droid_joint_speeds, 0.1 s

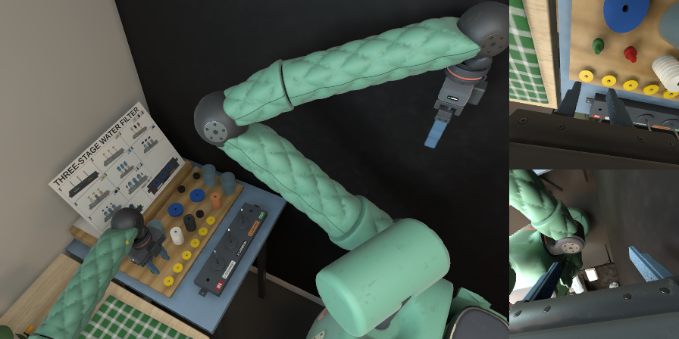R joints 124 -11 23 125 14 111 27, 104 -361 1523, 0 0 -100, 0 -100 0, 110. L joints 94 32 -98 106 -71 88 -105, 673 35 976, -30 -2 -95, 5 -100 0, 42. Torso joints 650. Base. Camera 133 316 2059, 34 -54 -77, -86 -51 -2

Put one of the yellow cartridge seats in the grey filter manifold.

[0.00, 0.00, 0.00, 0.00, 0.00, 0.00, 0.00, 0.00, -0.13, 0.09, -0.06, 0.16, -0.16, -0.12, 0.05, 0.62, 0.002, 0.000, 0.000, 0.00]
